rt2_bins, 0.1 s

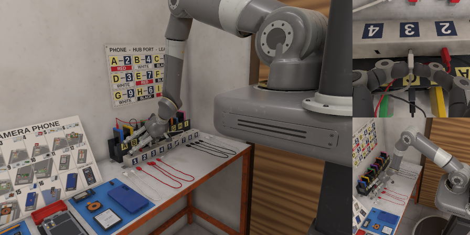R 717 -89 852, 61 2 -80, 6 100 7, 1, tips 0 -15 157, 30 126 155, 0 10 159, -30 126 156. Base. Camera -108 535 1267, 68 -68 -27, -72 -70 -4

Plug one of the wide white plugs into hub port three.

0 128 128 127 128 128 128 255 128 128 128 128 128 128 128 128 128 128 128 128 128 128 128
